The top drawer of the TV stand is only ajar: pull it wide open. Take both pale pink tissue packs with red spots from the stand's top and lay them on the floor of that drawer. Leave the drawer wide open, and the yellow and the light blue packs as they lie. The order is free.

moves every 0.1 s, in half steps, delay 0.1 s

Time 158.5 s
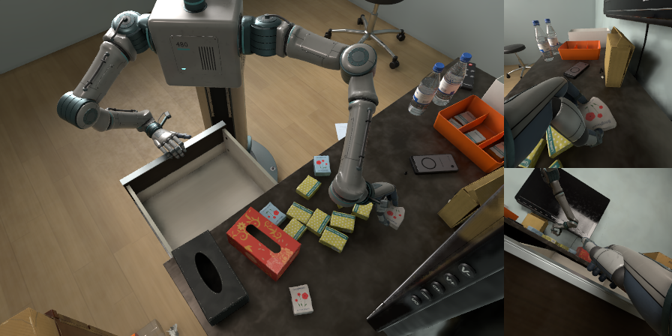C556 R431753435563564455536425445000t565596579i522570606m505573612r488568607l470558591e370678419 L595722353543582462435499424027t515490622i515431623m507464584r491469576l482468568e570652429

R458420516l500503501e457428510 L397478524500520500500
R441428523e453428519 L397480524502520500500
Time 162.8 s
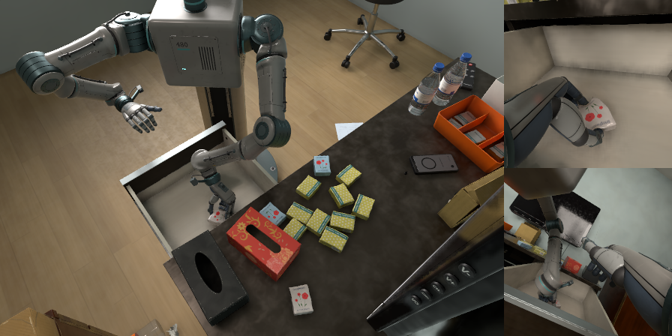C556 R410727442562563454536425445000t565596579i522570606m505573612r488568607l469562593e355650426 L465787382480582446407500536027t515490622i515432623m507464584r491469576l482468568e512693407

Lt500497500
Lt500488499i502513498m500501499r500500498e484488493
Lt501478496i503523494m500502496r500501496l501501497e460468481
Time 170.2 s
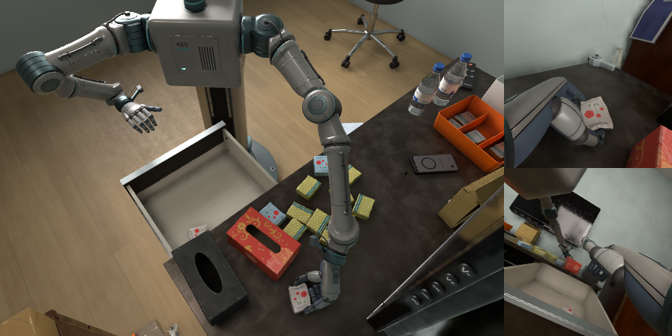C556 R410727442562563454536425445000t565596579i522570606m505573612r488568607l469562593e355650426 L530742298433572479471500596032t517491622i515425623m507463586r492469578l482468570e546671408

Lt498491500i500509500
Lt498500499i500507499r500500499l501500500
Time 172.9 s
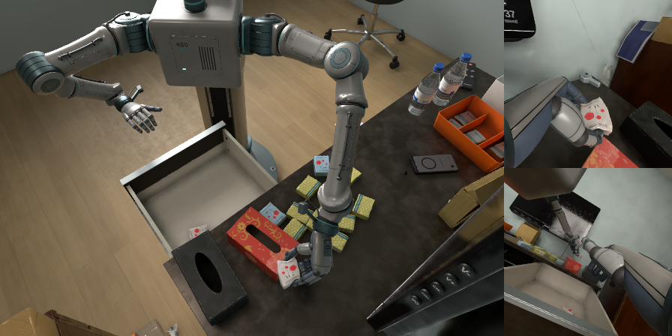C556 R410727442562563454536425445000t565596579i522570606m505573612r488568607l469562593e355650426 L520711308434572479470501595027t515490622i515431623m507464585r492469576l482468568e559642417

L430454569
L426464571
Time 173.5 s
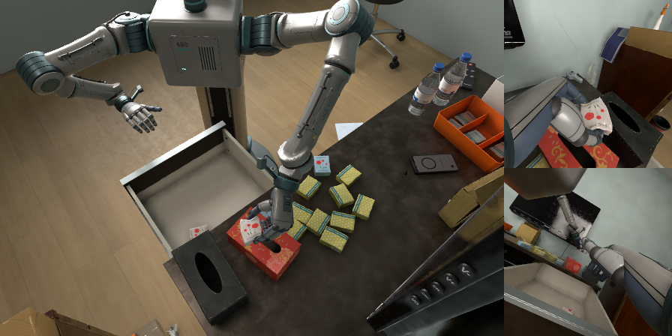C556 R410727442562563454536425445000t565596579i522570606m505573612r488568607l469562593e355650426 L496700332434572478470501595027t515490622i515431623m507464585r492469576l482468568e557620427

L423500576
L423506576e484482499
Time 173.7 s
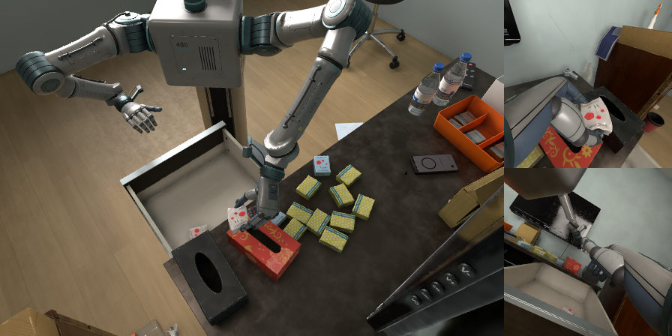C556 R410727442562563454536425445000t565596579i522570606m505573612r488568607l469562593e355650426 L486700342434572479470501595027t515490622i515431623m507464585r492469576l482468568e554614428

L423514574
L426528571
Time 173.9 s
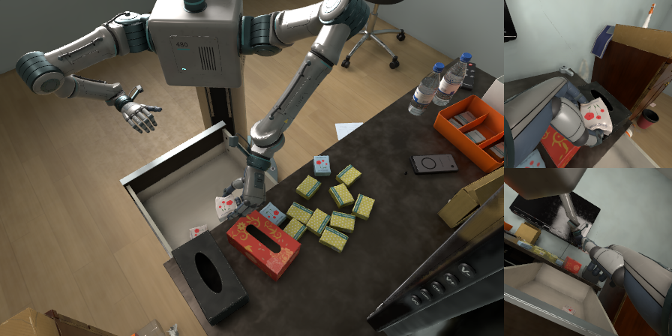C556 R410727442562563454536425445000t565596579i522570606m505573612r488568607l469562593e355650426 L478701350434572479470501595027t515490622i515431623m507464585r492469576l482468568e552613427

L428538571
L435550563502500502500
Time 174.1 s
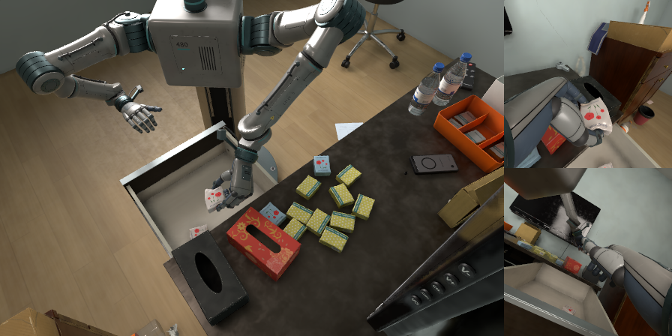C556 R410727442562563454536425445000t565596579i522570606m505573612r488568607l469562593e355650426 L469705358434572479470501595027t515490622i515431623m507464585r492469576l482468568e548614423

L440564558
L447576553
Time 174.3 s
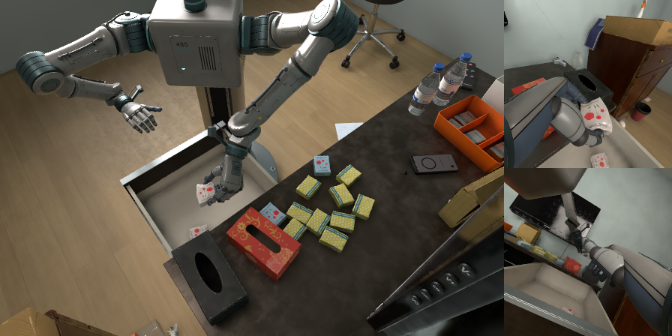C556 R410727442562563454536425445000t565596579i522570606m505573612r488568607l469562593e355650426 L464710363434572479470500595027t515490622i515431623m507464585r492469576l482468568e546615420

L452584546
L459590540
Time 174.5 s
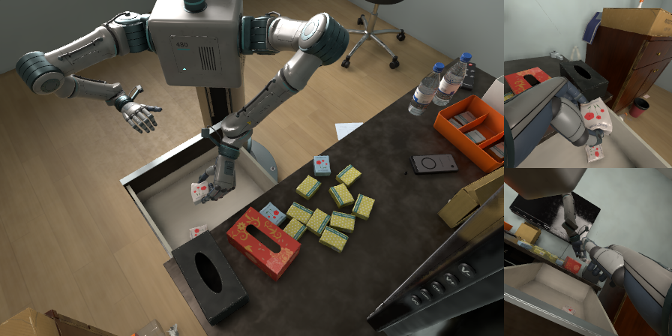C556 R410727442562563454536425445000t565596579i522570606m505573612r488568607l469562593e355650426 L457721370434572479470500595027t515490622i515431623m507464585r492469576l482468568e537624409

L466596535
L468596533
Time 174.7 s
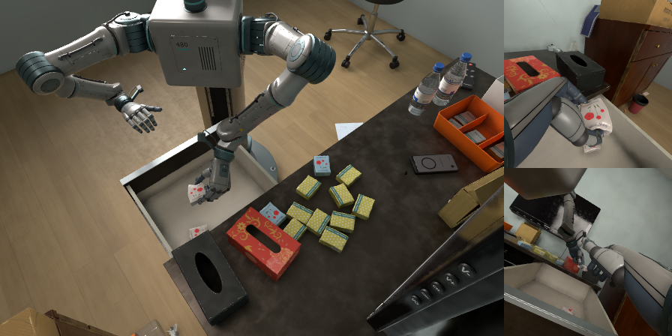C556 R410727442562563454536425445000t565596579i522570606m505573612r488568607l469562593e355650426 L453732374433572479470500595027t515490622i515431623m507464585r492469576l482468568e530632403

L468596533
L468598533
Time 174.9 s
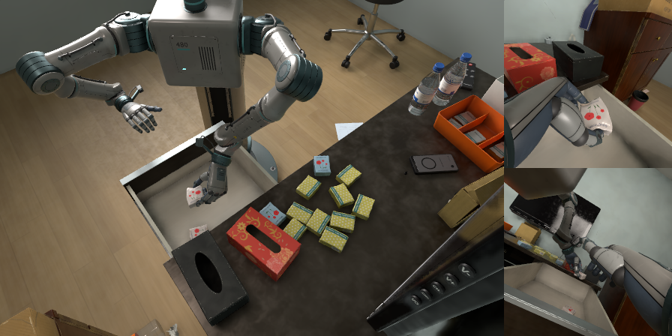C556 R410727442562563454536425445000t565596579i522570606m505573612r488568607l469562593e355650426 L450743378433572480470500596027t515490622i515431623m507464585r492469576l482468568e523642398

L468596533
L468596533
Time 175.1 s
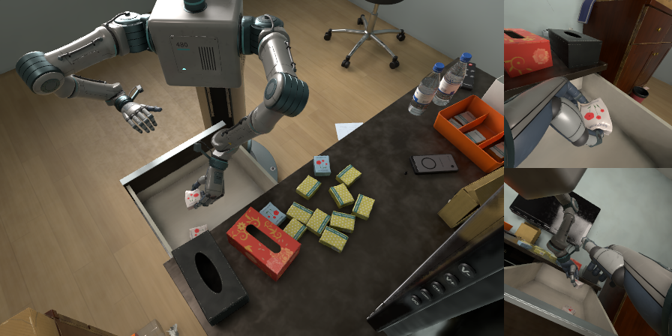C556 R410727442562563454536425445000t565596579i522570606m505573612r488568607l469562593e355650426 L446754381433571480471500596027t515490622i515431623m507464585r492469576l482468568e516652396

L468596533
L470596532
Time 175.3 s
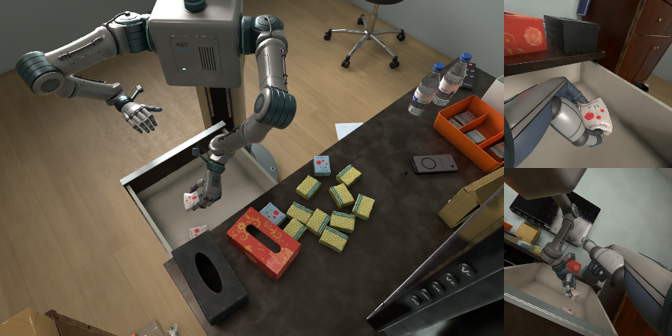C556 R410727442562563454536425445000t565596579i522570606m505573612r488568607l469562593e355650426 L443762384433571480470500596027t515490622i515431623m507464585r492469576l482468568e513657396

L470594532500500498500e459592518
L475588527
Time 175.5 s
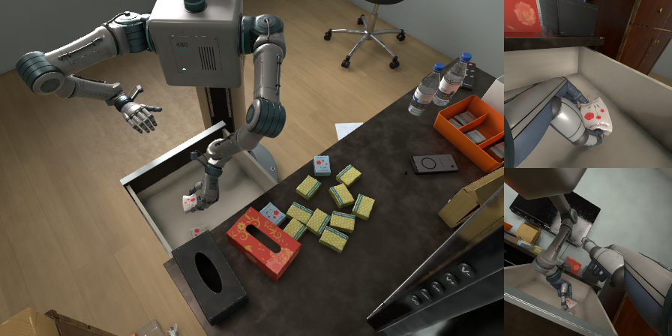C556 R410727442562563454536425445000t565596579i522570606m505573612r488568607l469562593e355650426 L439775388433572479470500596027t515490622i515431623m507464585r492469576l482468568e505673398

L481576520
L492554512
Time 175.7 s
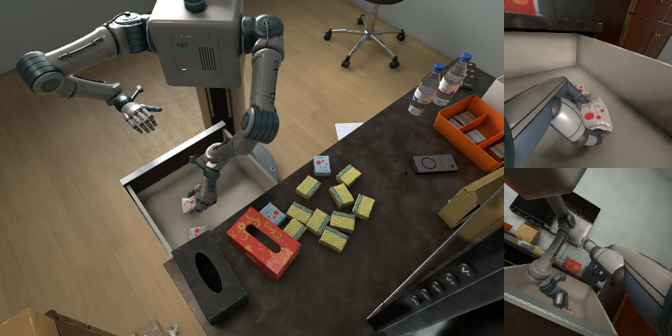C556 R410727442562563454536425445000t565596579i522570606m505573612r488568607l469562593e355650426 L437782390433572479470500596027t515490622i515431623m507464585r492469576l482468568e503677400

L499532504
L500516500
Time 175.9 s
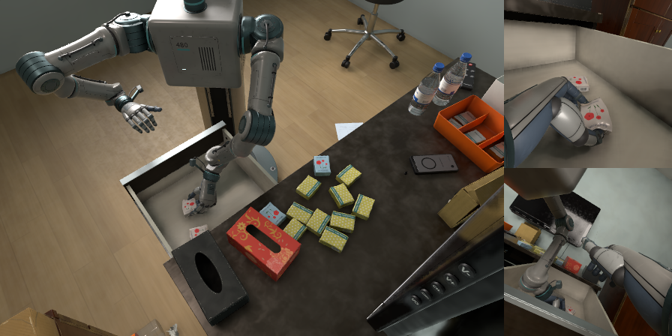C556 R410727442562563454536425445000t565596579i522570606m505573612r488568607l469562593e355650426 L436788391433572479470500596027t515490622i515431623m507464585r492469576l482468568e501684403

hold
hold
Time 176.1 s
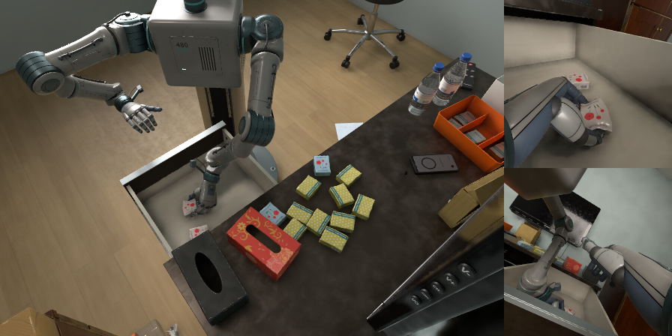C556 R410727442562563454536425445000t565596579i522570606m505573612r488568607l469562593e355650426 L436788391433572479470500596027t515490622i515431623m507464585r492469576l482468568e501685403

L500500500
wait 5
L500498500
L500496500t499500500i500499500r499500500l500500501
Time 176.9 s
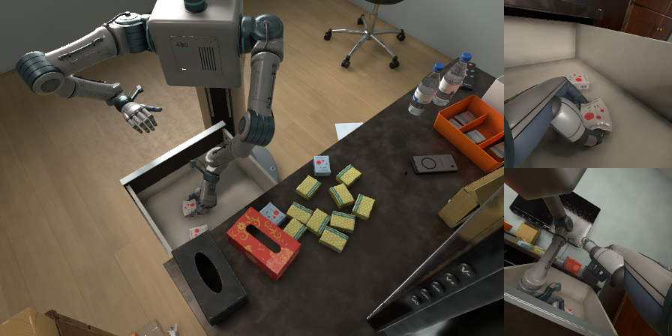C556 R410727442562563454536425445000t565596579i522570606m505573612r488568607l469562593e355650426 L436788391434572480470500596027t515490622i515431623m507464585r492469576l482468568e501685403

L500494500t500506500i500486500m500500501r499500501l500500502
L500492500t500511500i500475498m500499502r500500502l500499502
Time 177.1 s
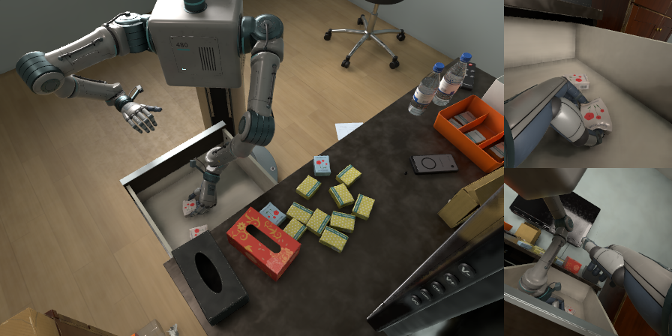C556 R410727442562563454536425445000t565596579i522570606m505573612r488568607l469562593e355650426 L436788391434572480470500596029t515491622i515429623m507464585r492469576l482468568e501684402

L502482500t500510499i500476497l500499502
L504470501t500507499i501483497
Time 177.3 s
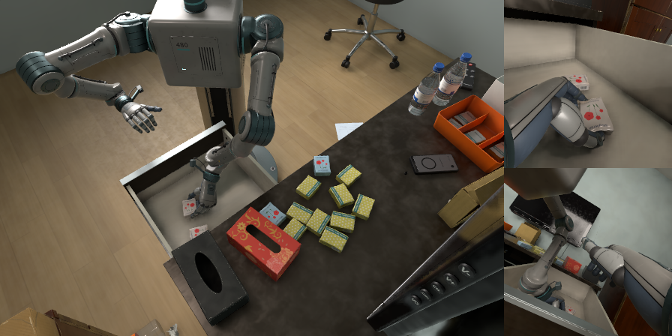C556 R410727442562563454536425445000t565596579i522570606m505573612r488568607l469562593e355650426 L436786391434572479470500596044t515498622i515413622m507464586r491469578l482468570e501683402

L507448503t500503500i500494499
L506424501500500502500
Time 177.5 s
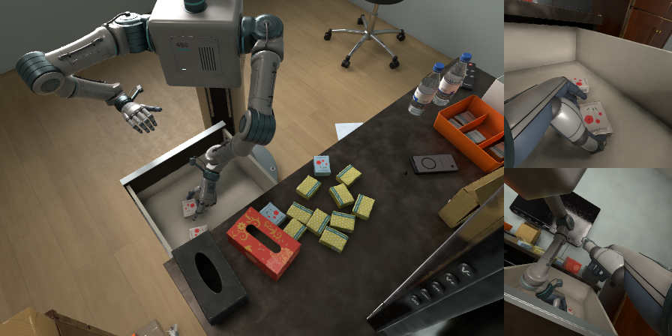C556 R410727442562563454536425445000t565596579i522570606m505573612r488568607l469562593e355650426 L437782392434572480470500596054t515502622i515403620m507463586r492469578l482468570e502678400

L504406499499500504500
L498396500497500507500e525424483
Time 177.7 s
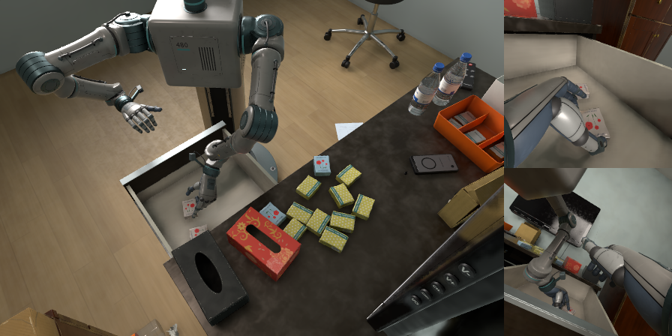C556 R410727442562563454536425445000t565596579i522570606m505573612r488568607l469562593e355650426 L438773392433571479470500595054t515503622i515403620m507463586r492469578l482468570e504670398

L496392499498500509500
L495392497498500509500
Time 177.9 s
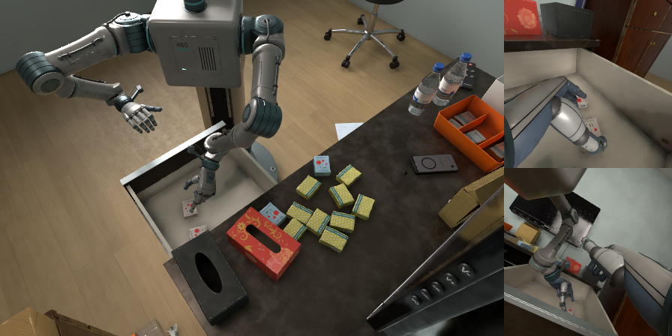C556 R410727442563563454536425445000t565596579i522570606m505573612r488568607l469562593e355650426 L437761392431569479470500595054t515503622i515403620m507463586r492469578l482468570e507661396

L496392499498500509500
L496392499498500509500
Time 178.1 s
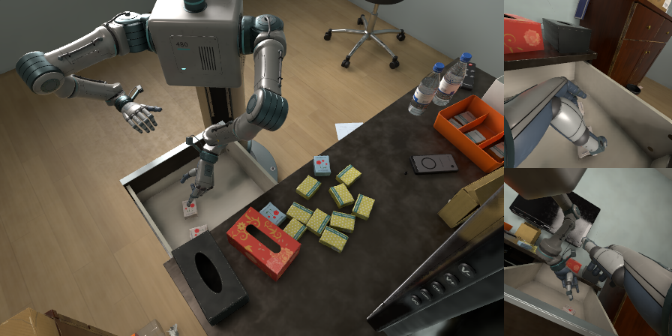C556 R410727442562563454536425445000t565596579i522570606m505573612r488568607l469562593e355650426 L437752391430568478470500595054t515503622i515403620m507463586r492469578l482468570e508657396

L498402498498500509500
L498412498498500509500
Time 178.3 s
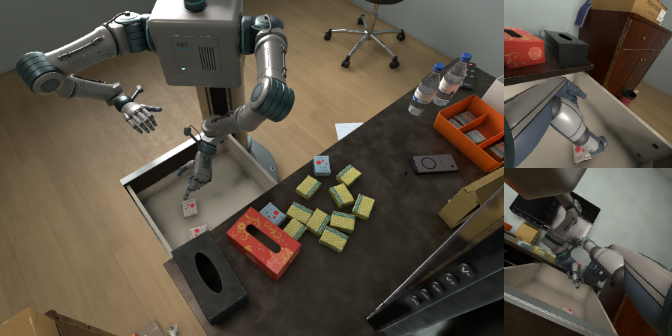C556 R410727442563563454536425445000t565596579i522570606m505573612r488568607l469562593e355650426 L436737391427565478470500595054t515503622i515403620m507463586r492469578l482468570e514644397

L498434498497500507500
L500460500
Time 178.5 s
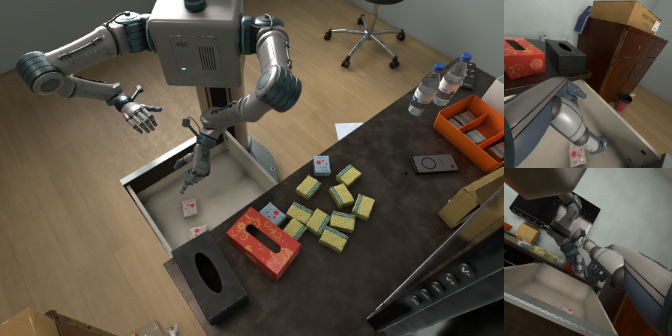C556 R410727442562563454536425445000t565596579i522570606m505573612r488568607l469562593e355650426 L436728391425563477470499595054t515503622i515403620m507463586r492469578l482468570e517638398

L500482500
hold
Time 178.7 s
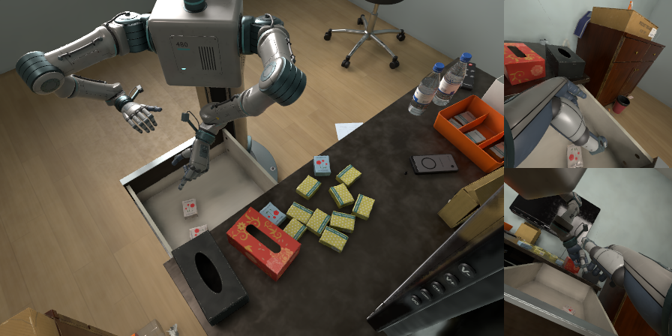C556 R410727442562563454536425445000t565596579i522570606m505573612r488568607l469562593e355650426 L436724391425562477470500595054t515503622i515403620m507463586r492469578l482468570e518637399

hold
hold
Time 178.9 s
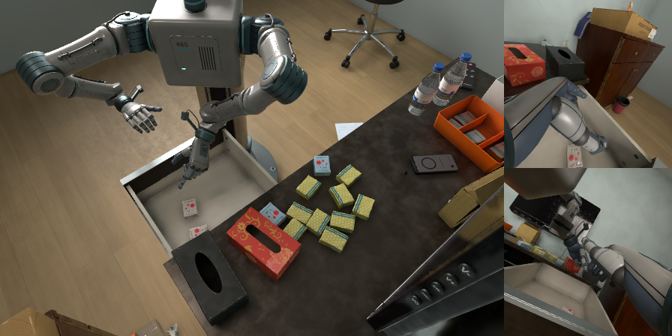C556 R410727442562563454536425445000t565596579i522570606m505573612r488568607l469562593e355650426 L436724391425562477470500595054t515503622i515403620m507463586r492469578l482468570e518637399

hold
hold
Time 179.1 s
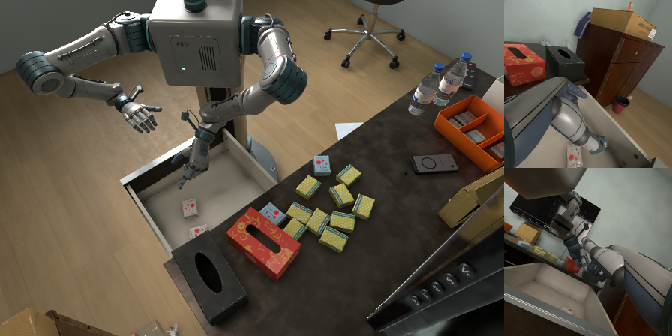C556 R410727442562563454536425445000t565596579i522570606m505573612r488568607l469562593e355650426 L436724391425562477470500595054t515503622i515403620m507463586r492469578l482468570e518637399

hold
hold
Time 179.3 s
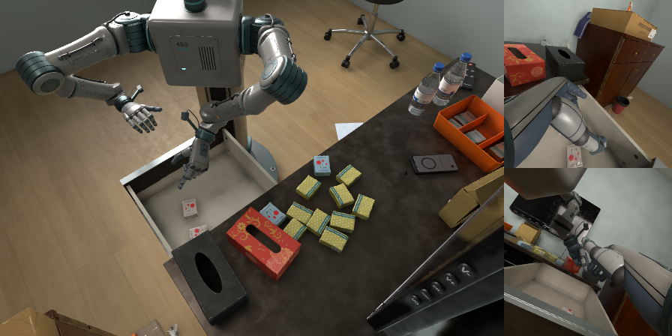C556 R410727442562563454536425445000t565596579i522570606m505573612r488568607l469562593e355650426 L436724391425562477470500595054t515503622i515403620m507463586r492469578l482468570e518637399

hold
hold
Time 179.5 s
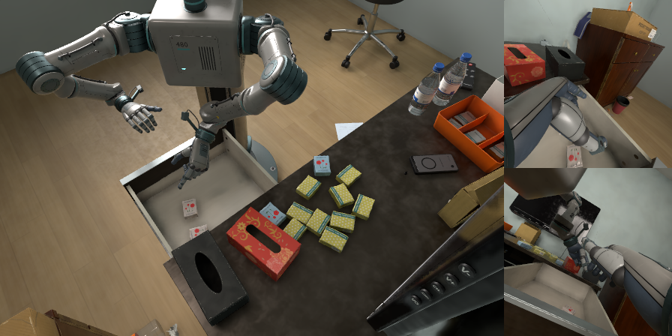C556 R410727442562563454536425445000t565596579i522570606m505573612r488568607l469562593e355650426 L436724391425562477470500595054t515503622i515403620m507463586r492469578l482468570e518637399

done
